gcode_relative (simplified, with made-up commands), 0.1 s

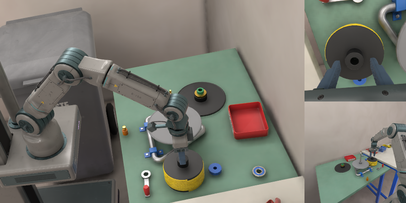R 593 -225 123, 1 0 -100, -1 100 0, 56. Camera 591 -1305 1379, -5 73 -68, 99 -5 -12

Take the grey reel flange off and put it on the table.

G91 G1 X-0.3 Y5.1 Z22.0 A0.0 B-1.5 C-2.4 S56.3
